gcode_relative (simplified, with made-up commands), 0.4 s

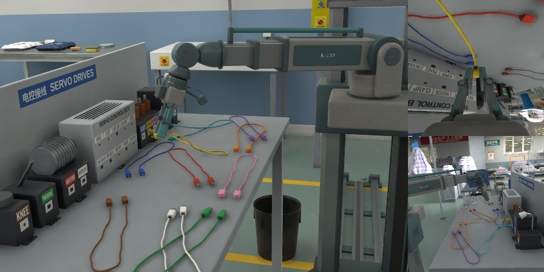R 404 -580 128, 24 -29 -93, 77 63 1, 14. Base. Camera 1686 -49 537, -91 -29 -30, -29 96 -4

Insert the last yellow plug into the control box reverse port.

G91 G1 X-49.9 Y-28.4 Z-4.1 A0.2 B0.1 C-15.4 S0.0
